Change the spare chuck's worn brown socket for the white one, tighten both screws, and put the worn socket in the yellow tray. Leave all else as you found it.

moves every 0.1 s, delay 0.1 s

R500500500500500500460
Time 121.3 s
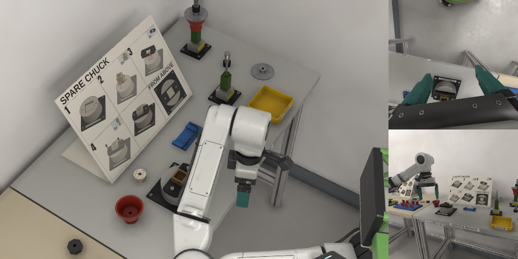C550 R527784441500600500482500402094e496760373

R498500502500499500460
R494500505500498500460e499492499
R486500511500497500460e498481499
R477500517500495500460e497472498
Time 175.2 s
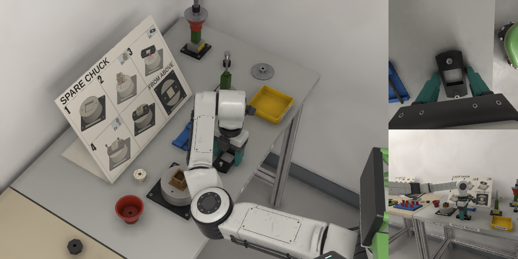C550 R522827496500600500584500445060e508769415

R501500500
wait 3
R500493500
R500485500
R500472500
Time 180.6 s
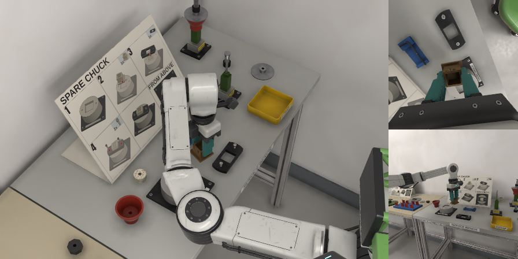C550 R504800487500600500557500418036e501754405

R540499546501527500500
R540500546501527500500
R539500545500527500500
R540499545500527500500e533492545
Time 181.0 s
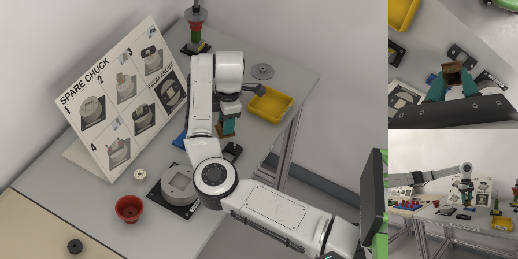C550 R522800506500600500520500402036e510752425

R540499545501527500500e536492543
R539499545501527501500e541493542
R539500545501527501500e547494542
R538501544501526500500e552491540
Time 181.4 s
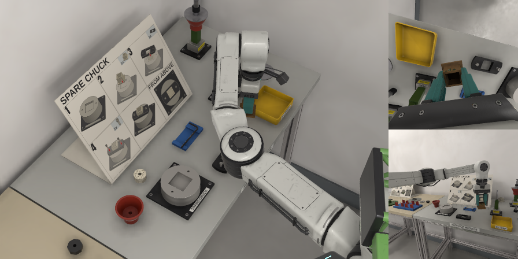C550 R539800525500600499479499402036e527749444

R535504541501524500500
R526514531501518500500
R516526519500511501500
R506526508500505501500
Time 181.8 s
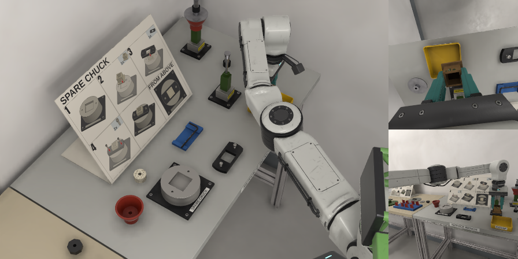C550 R554802541501600500447500415036e550746459

R502518503
R499508500
R500503500
hold
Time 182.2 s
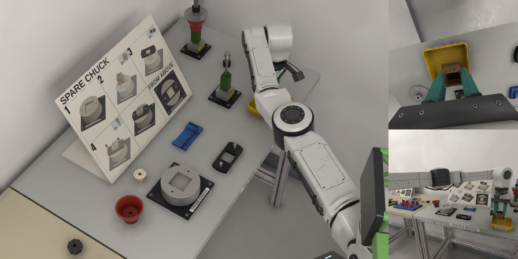C550 R556811544500600500444499417036e555750461

hold
R502506499
R503513498
R502518498
R501520499
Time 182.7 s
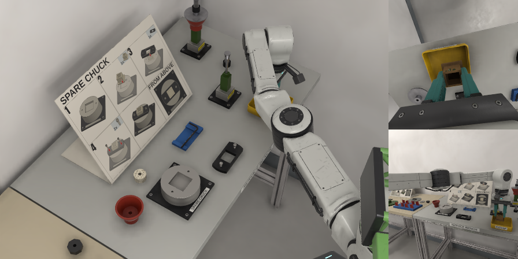C550 R556814543500600500444499417036e555752461

R501517499
R500510500
R499504500
hold
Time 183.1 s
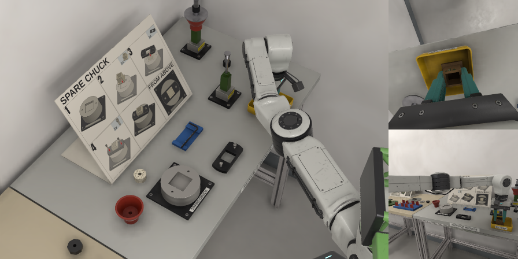C550 R556820543500600500444500417036e555755461

hold
R501500500500500500519
hold
hold
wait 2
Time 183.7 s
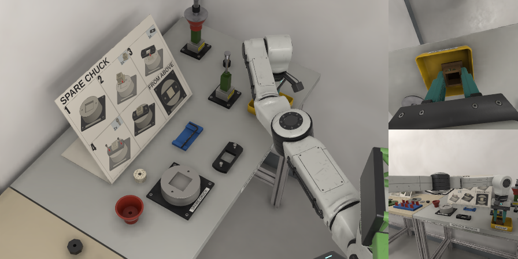C550 R556821543500600500444500417040e556756461

hold
hold
hold
R500496500
R500490500
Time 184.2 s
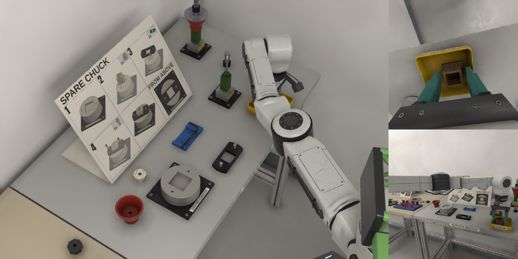C550 R556821543500600500444500417055e556756461

R500479499
R500467499
R500455496500499500500
R501448489500497500500
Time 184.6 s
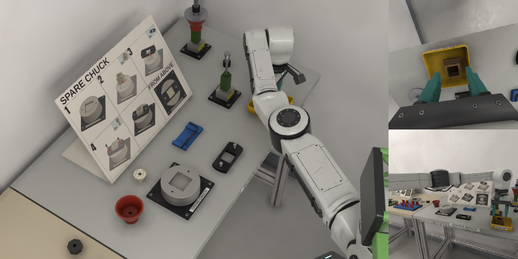C550 R557810543500600500444500417055e554752460

R502445481500495500504
R503445475500493499500e468473482
R503449472500493499500
R503455473499493500500
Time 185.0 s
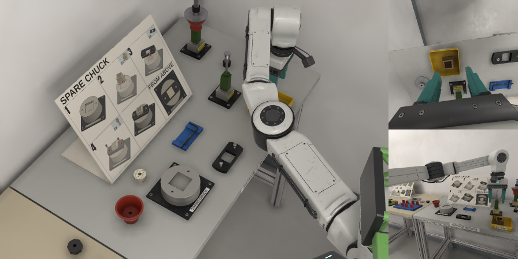C550 R557787534500600501451500413058e542742455

R503466480499494500500
R502477487
R501488492499498499500
hold
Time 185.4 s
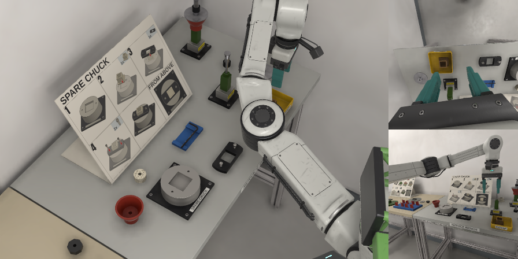C550 R558774527500600500457500410059e535735450

R501499500500500500500
R500500500
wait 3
R500500501501501500500
R501500503502503500500
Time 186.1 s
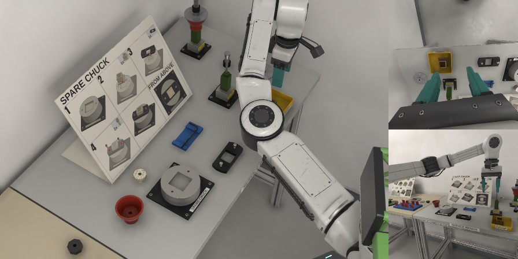C550 R558774526500600500457500410059e534735450

R501501505504506501500
R501501507505508501500
R502501508507510501500e495499496
R503501510508513501500e494499495
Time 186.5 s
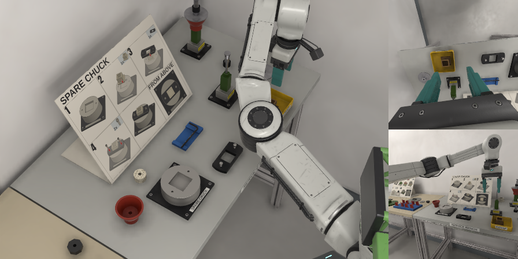C550 R558774528499600505450504413059e534735449

R503501512510516502500e493500495
R505501513511518503500e492502494
R507500514513520504500e491503493
R509498515514522505500e490503491
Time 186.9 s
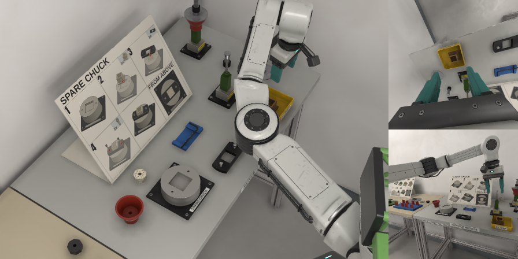C550 R560775533499598519432513428059e531735447

R511497515515524506500e490503491
R513494515517526507500e488503489
R516492514518528508500e488503489
R518489513520530510500e487504488
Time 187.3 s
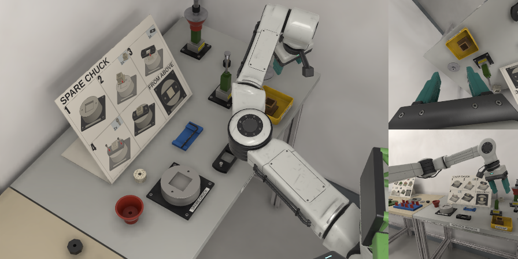C550 R565773540502591541410520461059e527736444

R517486513523531513500e487503488
R513480514526529517500e485500484
R505473516530526522500e486499485
R496464518533523527500e484497481
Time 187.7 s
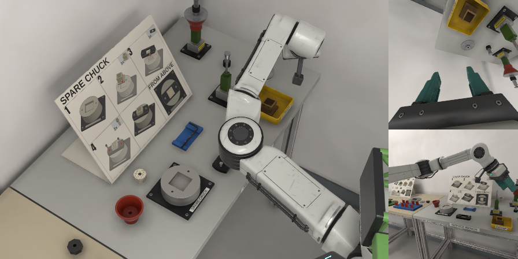C550 R571767545510574566401506508059e521737438

R488457517534519530500
R487452513533516531500
R490451507532515532500
R495450500532515534500e488492481
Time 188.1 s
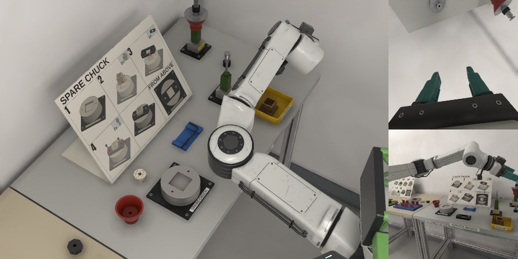C550 R568750552510539592415455528059e515735431

R501452493532516536500e488492480
R506455487532517538500e488494479
R509459480532518539500e487497477
R510468473531518539500
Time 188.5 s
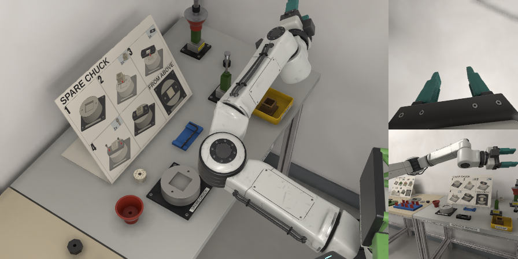C550 R568730550523500597457410510059e510731423

R510478468529518539500
R510489465527517539500
R509500462525517539500
R505511460523517540500
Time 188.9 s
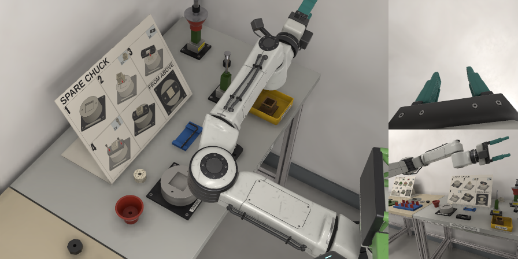C550 R572720537554482582511405472059e504731413

R501521459521517541500e491503477
R496529459519517540500
R490536459516517540500
R482541459514517539500e494500478
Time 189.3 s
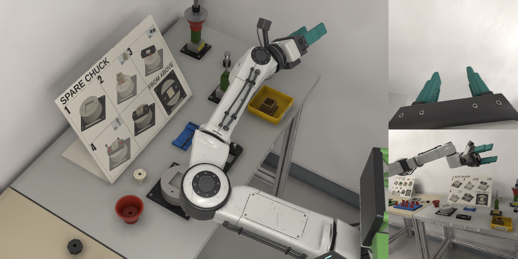C550 R573728519579499561548439437059e500732403

R475544460511517539500e494504477
R468545462509516538500e495502479
R462544463506515537500e496500479
R457542463503515535500e497500481
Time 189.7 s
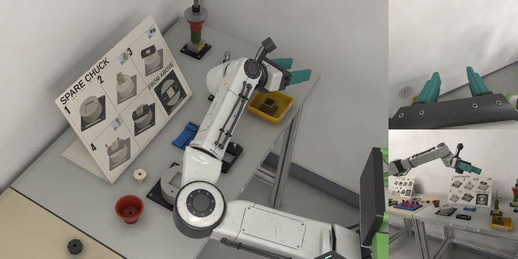C550 R562746502582536545552484416059e498732393

R452537464501514533500e498498482
R450532465499513531500e498499483
R449527465497512530500e499498484
R448522465496511528500e499499484
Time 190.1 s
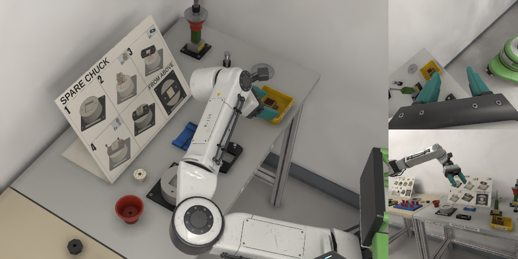C550 R542763487563571531535510407059e496732384

R449517466495509525500e499500486
R452512468493508522500e500498486
R456509469493507520500e500499489
R460505470493505519500e500499489
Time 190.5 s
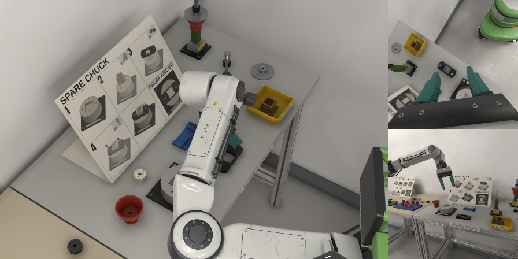C550 R520771473536591519516514402059e496732377

R464502473493504516500e500500491
R469500476493504514500e500500493
R473498478494503512500e500500493
R479497482495502509500e501497493
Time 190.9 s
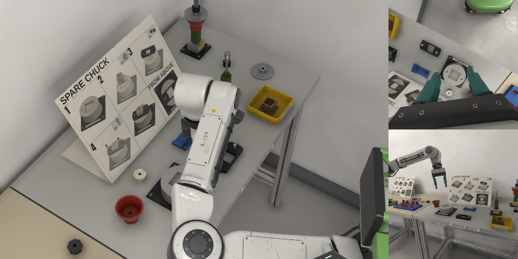C550 R503772461513599508506507400059e496733372

R483498486495501507500e501497495
R487498489496501505500e500501499
R492498493498501504500
R497499497499500502500
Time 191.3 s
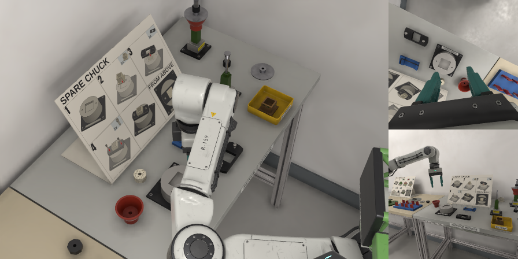C550 R495771454502600501503501400059e496732370

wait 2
R500500500
hold
B501499499
B505496495
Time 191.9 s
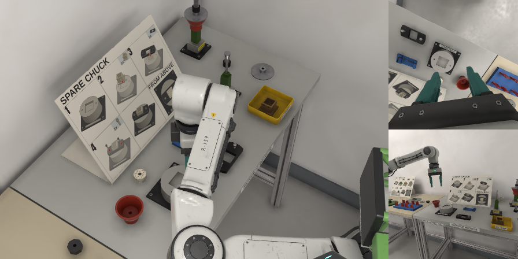C550 R494771453500600500503500400059e496732370

B510491489
B515486484
B520482479
B525477473
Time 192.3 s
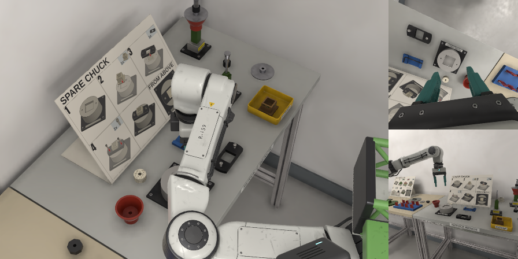C550 R494771464500600500500500400059e493732380

B529473469
B531471466
B533469463
B535467461
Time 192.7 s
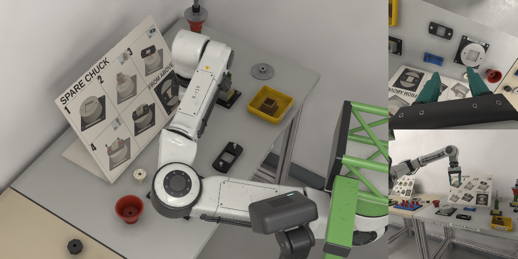C550 R494771493500600500491500400059e485732410

B536466461
B536466461
B534468462
B532470465
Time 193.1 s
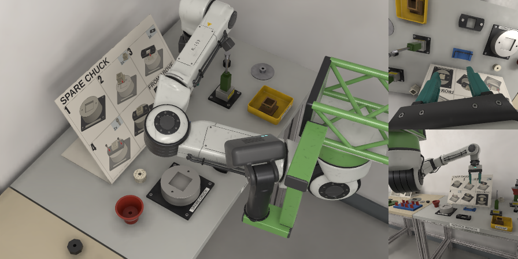C550 R500771531500600500479500402059e481732450

B530472468
B526476472
B522480477
B517485482
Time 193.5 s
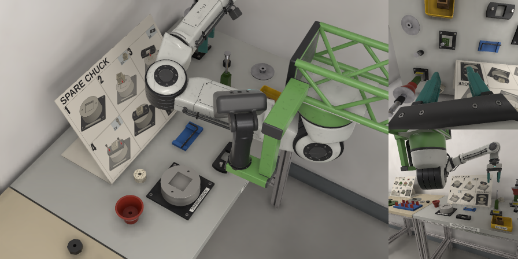C550 R507771562500600500469500405059e480732482

B511490487
B506495493
hold
hold
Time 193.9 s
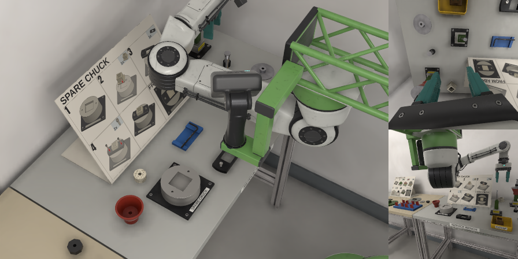C550 R511771574500600500465500406059e481732496

hold
hold
hold
R496503502500499500500e500498499
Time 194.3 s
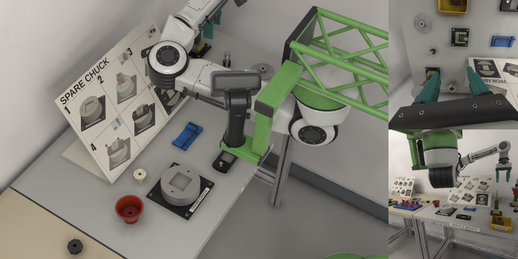C550 R511771574500600500465500406059e481732496

R491508506500497500500e501494500
R482515511500495500500e501495501
R474521516500493500500e501503505
R467526520500492500500
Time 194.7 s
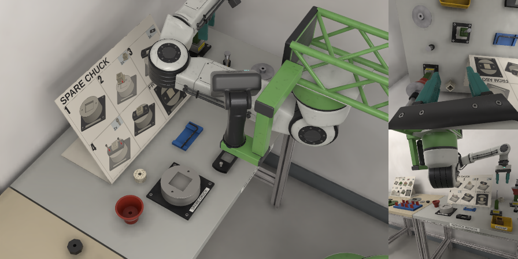C550 R505776577500600500470500405059e481731496

R463530523500491500500
R461531524501490500500
R461531524501490501500
R462532523500490501500
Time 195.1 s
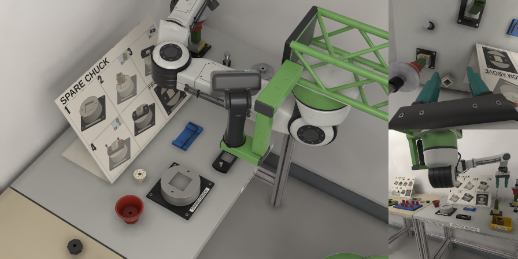C550 R490788587501600500484500401059e482737501

R463531523500490501500
R466529521501491501500
R471527518501492501500
R478524515501494500500
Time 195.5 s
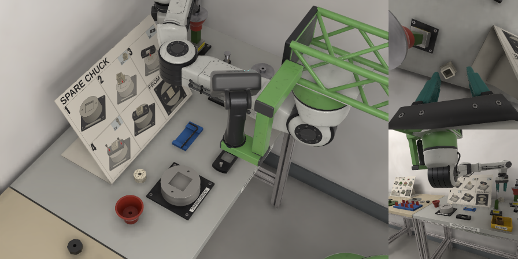C550 R475801597500600500497500400059e487743511

R484521512500496500500
R489516508500497501500
R493512505
R496507502
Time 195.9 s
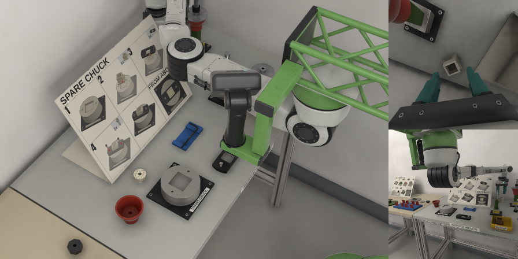C550 R469809601500600499503499400059e492748519

R499502501501499500500
hold
R500499500500500500500
hold
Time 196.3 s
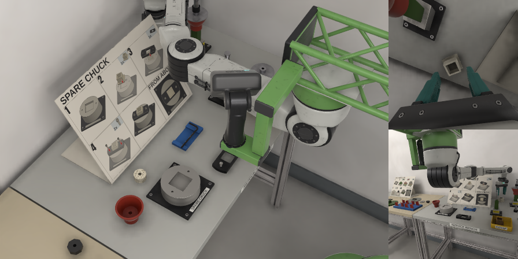C550 R468811602500600500504500400059e492749519

hold
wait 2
R501499501
R501499502
hold
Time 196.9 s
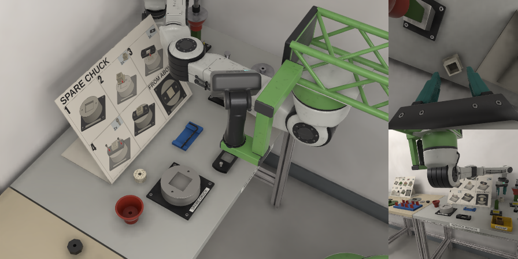C550 R468811602500600500504500400059e492749519

hold
hold
R500506500
R501513500500499500500
R501519500
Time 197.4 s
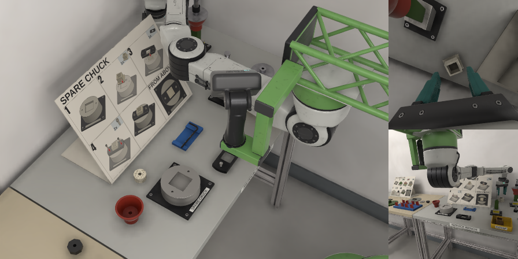C550 R468811602500600500504500400059e493749520

R501520500500499500500
R500518500
R500513500
R500507499
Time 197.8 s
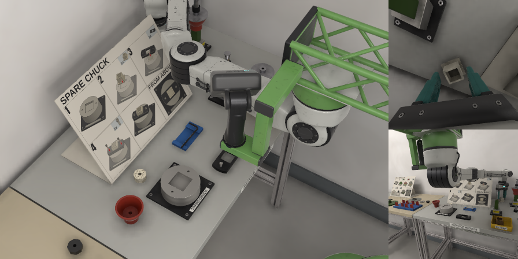C550 R468820602500600500505500400059e494754521

hold
R500500500
R500500500500500500460
R500500500500500500460
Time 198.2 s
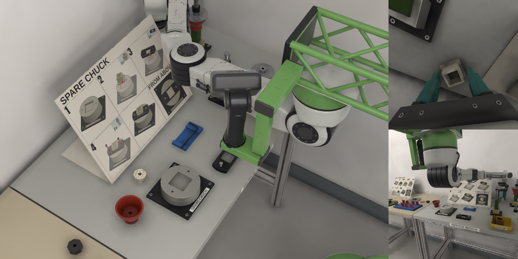C550 R468821602500600500505500400059e494755521

R500499500500500500460
hold
R500499500500500500460
R500500500500500500460
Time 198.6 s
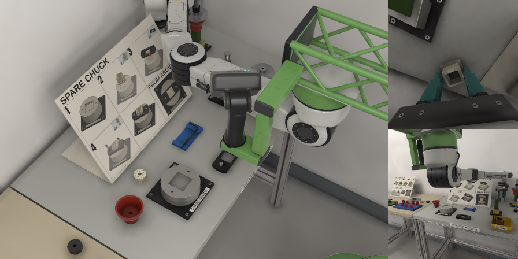C550 R468821602500600500505500400044e494755521

R500500500500500500490
R500500500500500500490
R500500500500500500490
R501500500500500500490
hold
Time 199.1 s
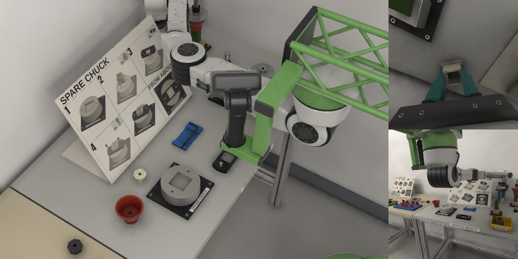C550 R468821602500600500505500400035e494755521

hold
hold
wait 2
R500494500
R500487499
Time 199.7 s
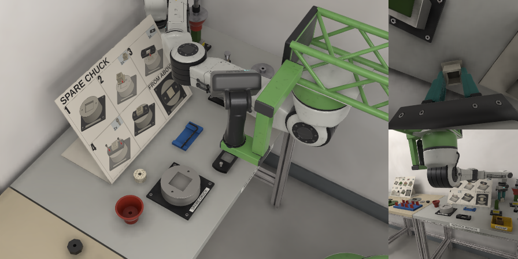C550 R468821602500600500505500400035e494755521

R501477499
R503471498
R509466494
R516465489500501500500
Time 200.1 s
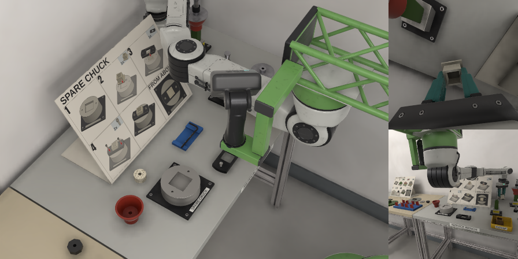C550 R469811602500600500505500400035e492750519

R523462485500502500500
R528460482e487482477
R530459481500502499500e489483478
R532460481
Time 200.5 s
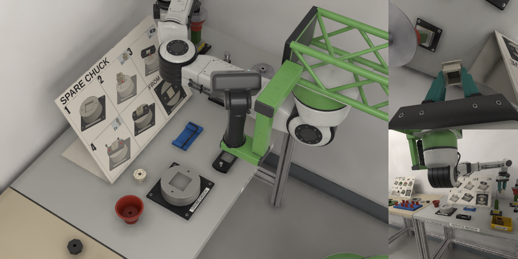C550 R479795595499600500503500400035e486742510

R534461482
R537462484
R539464487
R541467489499499500500
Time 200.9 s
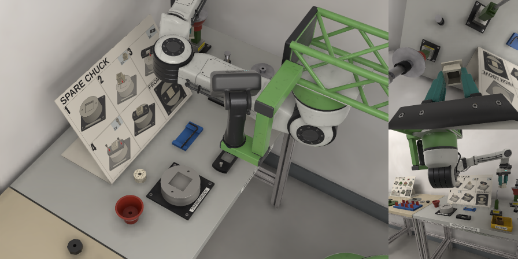C550 R494779588500600501502501400035e484733503

R540472491499498500500
R536476493500498499500e507470500
R526482495500498499500e506473498
R516488497e504485500
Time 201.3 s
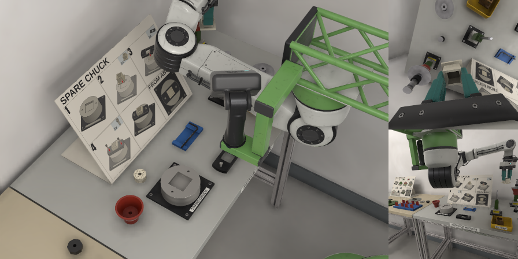C550 R509768584500600500505500400035e485723502

R507495499
hold
hold
hold
B498501502
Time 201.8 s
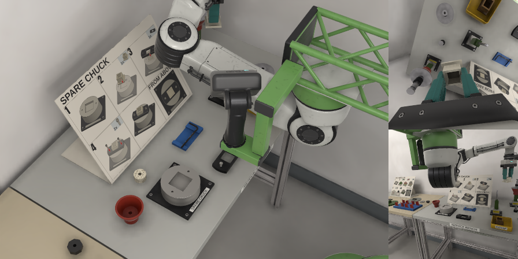C550 R512766583500600500505500400035e486719502

B492504509
B484509518
R501499499 B475515527
B467519536
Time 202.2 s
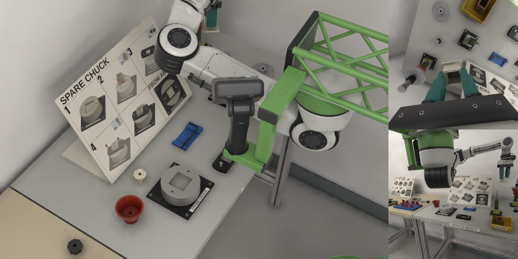C550 R509766576500600500508500400035e486719494

B460521543
B455524549
B451527553
B448528556
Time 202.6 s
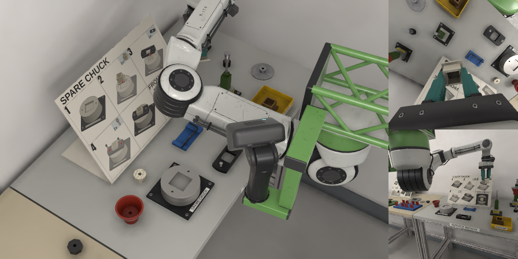C550 R500766541500600500521500402035e488719456

B447527557
B449527555
B452526552
B457524547
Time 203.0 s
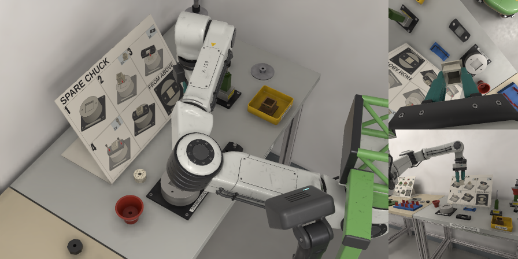C550 R495766493500600500538500407035e497719408

B463521541
B469517533
B477512524
B487507515
